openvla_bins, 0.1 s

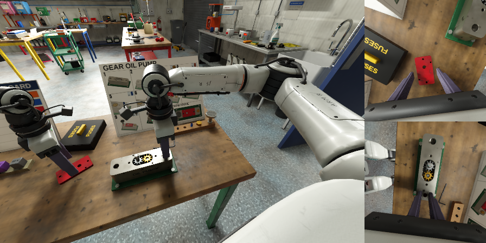R -61 104 478, 0 76 65, -30 -62 73, 22. L -397 149 478, 0 76 65, 70 46 -54, 76. Base. Camera 464, 0 -76 -65

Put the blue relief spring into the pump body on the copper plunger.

129 125 128 128 128 128 44 128 128 128 128 128 128 151 128 128 128
